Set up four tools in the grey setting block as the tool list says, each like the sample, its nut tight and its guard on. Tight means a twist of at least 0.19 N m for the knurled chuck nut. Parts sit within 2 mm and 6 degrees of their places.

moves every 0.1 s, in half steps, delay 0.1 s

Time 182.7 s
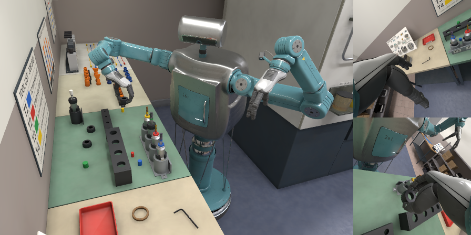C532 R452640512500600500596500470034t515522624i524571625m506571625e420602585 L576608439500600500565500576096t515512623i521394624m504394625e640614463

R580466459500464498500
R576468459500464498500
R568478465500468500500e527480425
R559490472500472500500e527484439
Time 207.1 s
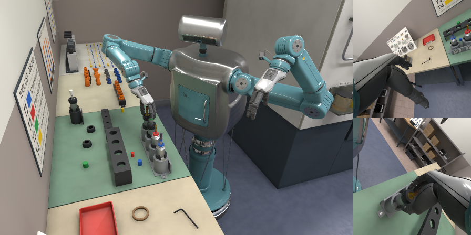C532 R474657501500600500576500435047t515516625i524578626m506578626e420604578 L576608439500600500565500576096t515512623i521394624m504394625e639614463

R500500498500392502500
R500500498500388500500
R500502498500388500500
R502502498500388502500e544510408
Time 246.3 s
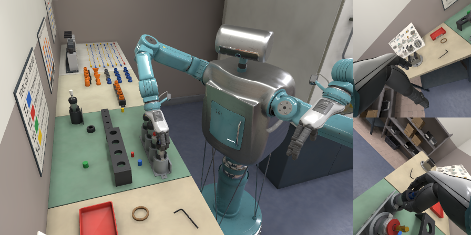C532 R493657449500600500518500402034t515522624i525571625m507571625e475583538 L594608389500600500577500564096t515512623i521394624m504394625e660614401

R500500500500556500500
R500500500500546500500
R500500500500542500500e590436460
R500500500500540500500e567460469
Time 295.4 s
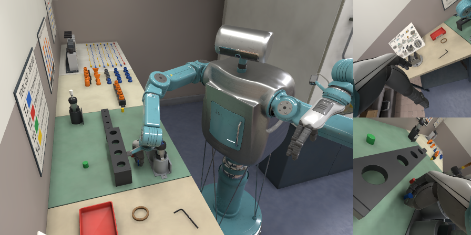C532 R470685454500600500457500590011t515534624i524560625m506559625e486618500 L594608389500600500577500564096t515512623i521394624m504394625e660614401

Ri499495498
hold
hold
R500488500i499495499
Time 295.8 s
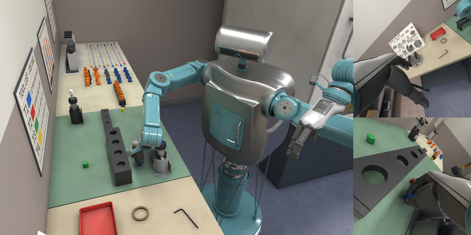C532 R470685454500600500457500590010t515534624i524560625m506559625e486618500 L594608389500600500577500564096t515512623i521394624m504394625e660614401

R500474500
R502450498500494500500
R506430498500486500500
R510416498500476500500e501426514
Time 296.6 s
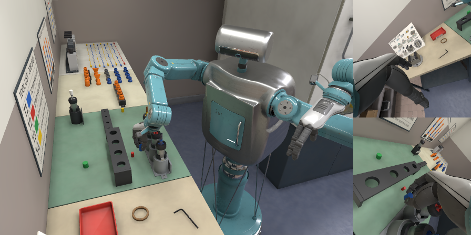C532 R474661454500600500434500575010t515535624i524560625m506559625e485598505 L594608389500600500577500564096t515512623i521394624m504394625e660614401

R516450497502460498500e499462522
R516454497500460500500e499464520
R516458495500462500500e499468522
R516460497500462500500e499470520
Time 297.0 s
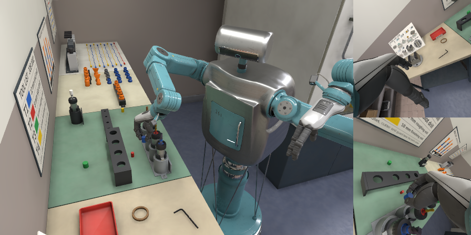C532 R477651453500600500415500553010t515535624i524560625m506559625e485590510 L594608389500600500577500564096t515512623i521394624m504394625e660614401

R516466497500460500500e497474522
R516466497500460500500e497474524
R516468497500462498500
R516470497500462498500
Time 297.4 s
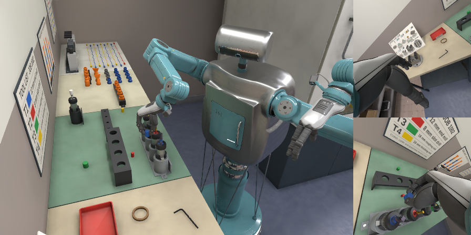C532 R481643452500600500404500527010t515535624i524560625m506559625e484585515 L594608389500600500577500564096t515512623i521394624m504394625e660614401

R514472497500462500500
R516474497500462500500
R516476497500462500500
R516476497500460500500
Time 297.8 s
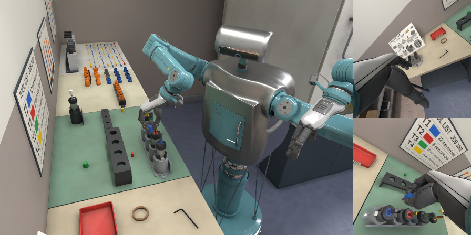C532 R484637451500600500400500499010t515535624i524560625m506559625e483582520 L594608389500600500577500564096t515512623i521394624m504394625e660614401

R514478497500460500500
R516480495500460498500e493490526
R516484497500462498500
R516484497498462500500
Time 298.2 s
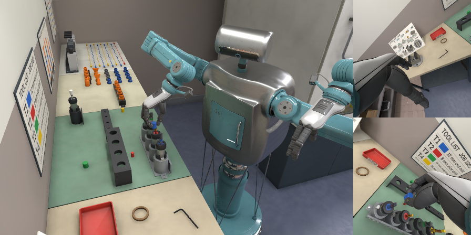C532 R487633450500600501405500470010t515535624i524560625m506559625e481580525 L594608389500600500577500564096t515512623i521394624m504394625e660614401

R514486497498462500500e481514519
R514492497500462500500e479518519
R514496497500462500500e483512521
R516500497500464500500
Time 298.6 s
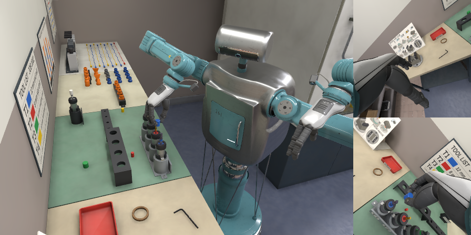C532 R491631450500600500419500442010t515535624i524560625m506559625e477583530 L594608389500600500577500564096t515512623i521394624m504394625e660614401

R514508497500468498500
R510522496500476498500
R504532498500484500500
R502526500500492500500
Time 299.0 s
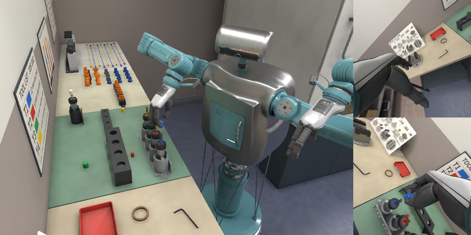C532 R493634449500600500431500428010t515535624i524560625m506559625e475586532 L594608389500600500577500564096t515512623i521394624m504394625e660614401

R502514500
hold
R500502500
hold
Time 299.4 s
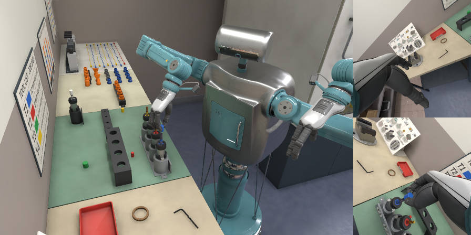C532 R493636449500600500432500427010t515535624i524560625m506559625e474587532 L594608389500600500577500564096t515512623i521394624m504394625e660614401

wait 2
R500508500
R498516500
R498520500
R500518500
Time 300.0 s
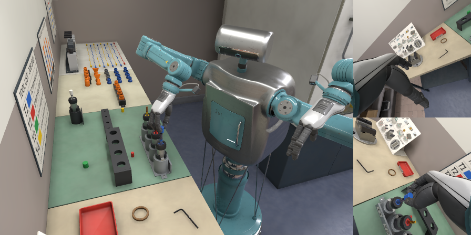C532 R493638449500600500432500427010t515535624i524560625m506559625e473589531 L594608389500600500577500564096t515512623i521394624m504394625e660614401

R500512500
hold
hold
hold
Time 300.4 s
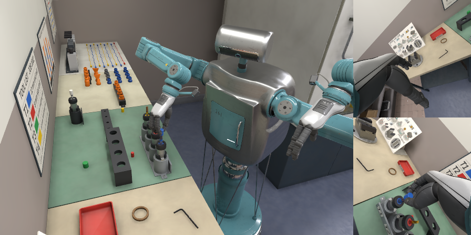C532 R493640449500600500432500427010t515535624i524560625m506559625e473589531 L594608389500600500577500564096t515512623i521394624m504394625e660614401

R500510500
R500522502
R500522502
R500516500
hold
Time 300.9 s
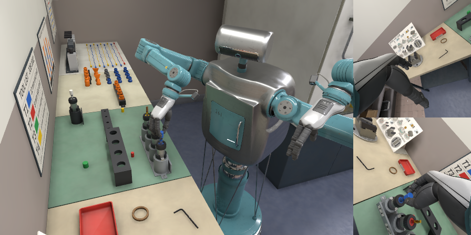C532 R493644449500600500432500427010t515535624i524560625m506559625e472591531 L594608389500600500577500564096t515512623i521394624m504394625e660614401

hold
R500502500
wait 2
Rt500505499i500497499m500498499
R500500500t501500500i500499500m500499500
Rt500499500i500501500m500501500
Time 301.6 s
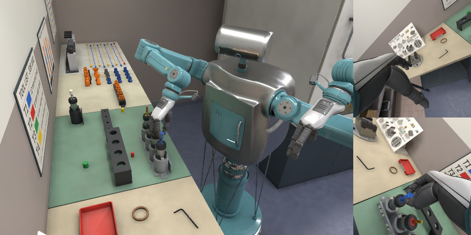C532 R493644449500600500431500427011t515534625i524560625m506559625e472591531 L594608389500600500577500564096t515512623i521394624m504394625e660614401

Rt500499500i500502500m500502500
Rt500498500i500503500m500503500
Rt500498500i500503500m500503500
Rt500494500i500506500m500507500
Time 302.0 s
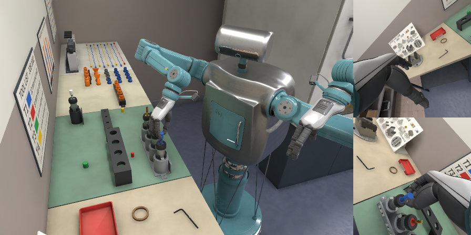C532 R493644449500600500432500427017t515531625i524564625m506563625e472591531 L594608389500600500577500564096t515512623i521394624m504394625e660614401

hold
hold
hold
R500488500
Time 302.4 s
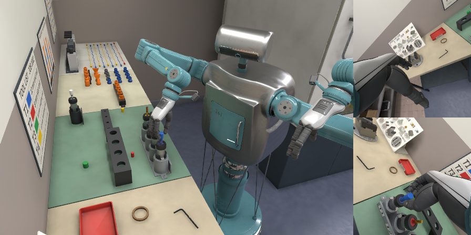C532 R493644449500600500432500427027t515527625i524568625m506568625e472591531 L594608389500600500577500564096t515512623i521394624m504394625e660614401

R500476500500498500500e506482506
R496460504500494500500
R490452508500488500500
R480462511500478500500
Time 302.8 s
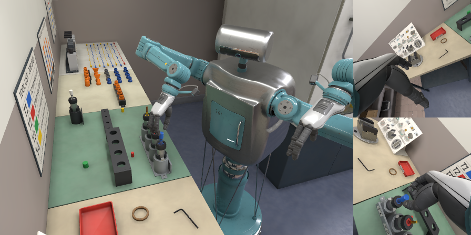C532 R492636450500600500436500423027t515526625i524568625m506568625e473588534 L594608389500600500577500564096t515512623i521394624m504394625e660614401

R473480515500472500500t500502500i500499500
R469498517500466500500t500501500i500498500m500498500
R469512519500462500500
R467520519500462500500
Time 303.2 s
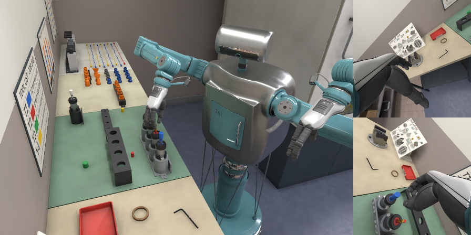C532 R486636453500600500455500411024t516527625i524567625m506567625e469593543 L594608389500600500577500564096t515512623i521394624m504394625e660614401

R465526519500462500500
R465532521500462500500
R467536521500460500500
R467538521500460500500
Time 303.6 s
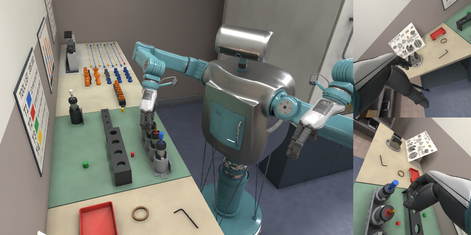C532 R479642457500600500481500402024t516527625i524566625m506566625e465602551 L594608389500600500577500564096t515512623i521394624m504394625e660614401

R467542519500462500500e491536532
R465544519500462500500e493536524
R465546519500460500500e493540516
R467548521500460500500e495538514
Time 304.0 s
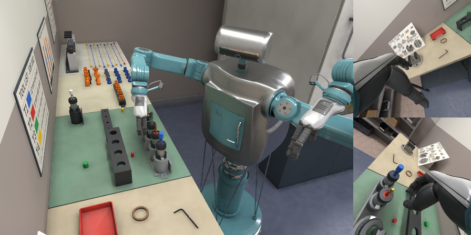C532 R472651461500600500510500400024t516527625i524566625m506566625e463610557 L594608389500600500577500564096t515512623i521394624m504394625e660614401

R467554521500462500500e496540508
R467556519500460500500e498536504
R467560519500460500500
R467564519500462502500
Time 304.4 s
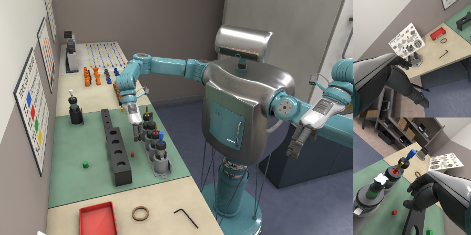C532 R464664466500600500541500409024t516527625i524566625m506566625e463618558 L594608389500600500577500564096t515512623i521394624m504394625e660614401

R471568519500466502500
R479564513500476500500
R488554506500486500500
R496536502
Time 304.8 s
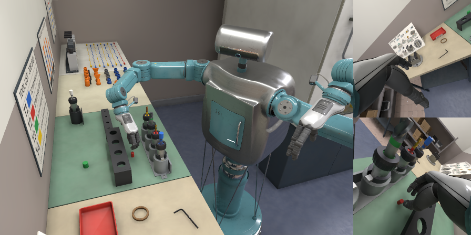C532 R461676468501600500554499416024t516527625i524566625m506566625e463626556 L594608389500600500577500564096t515512623i521394624m504394625e660614401

R498518500
hold
hold
hold
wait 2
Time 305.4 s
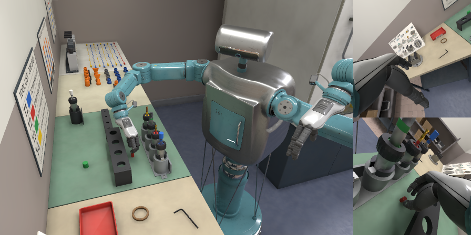C532 R460678468500600500554500416024t516527625i524566625m506566625e463627555 L594608389500600500577500564096t515512623i521394624m504394625e660614401

R500510502
R500520502
R500530502
R500532500t500503500i500497500m500497500
R500526500t500505500i500495500m500495500
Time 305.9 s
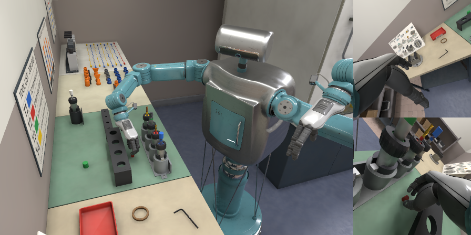C532 R460683469500600500554500416023t516528625i524566625m506565625e463629555 L594608389500600500577500564096t515512623i521394624m504394625e660614401

R500516500i500495500m500495500
Rt500503499i499498499m500498499
Rt500507498i499496499m500497499
Rt499504500i500496500m500496500
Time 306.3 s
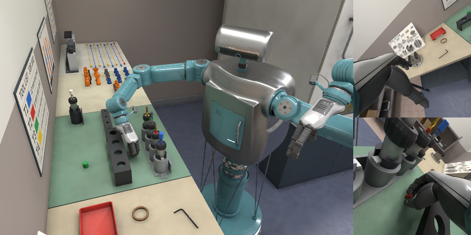C532 R460685469500600500554500416013t516533624i524561625m506561625e463630555 L594608389500600500577500564096t515512623i521394624m504394625e660614401

hold
Rt500497500i500501500m500501500
Rt501502499i499500500m500500499
R500502500t501507498i499498499m500498499
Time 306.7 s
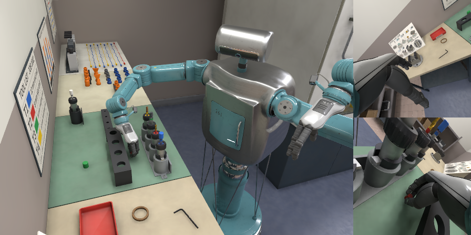C532 R460685469500600500554500416010t515534624i524559625m506559625e463630555 L594608389500600500577500564096t515512623i521394624m504394625e660614401

Rt501510497i499495498m500495498
hold
Rm500495498
Rt500507498
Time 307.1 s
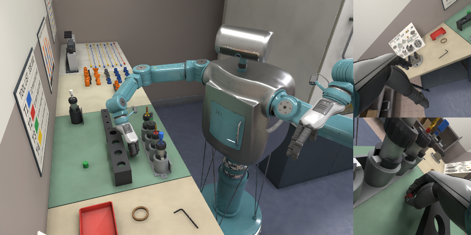C532 R460685469500600500554500416006t516537623i523558625m507558625e463630555 L594608389500600500577500564096t515512623i521394624m504394625e660614401

hold
Ri500496499
hold
R500494500
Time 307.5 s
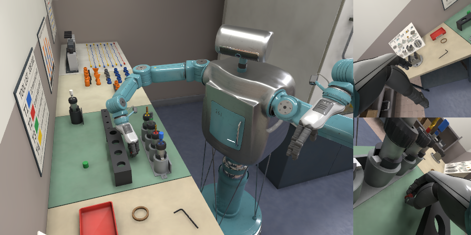C532 R460685469500600500554500416006t516536624i524558625m507558625e463630555 L594608389500600500577500564096t515512623i521394624m504394625e660614401

R500484500e498486500
R504468500500502500500
R512448498500508500500
R520430499500516500500
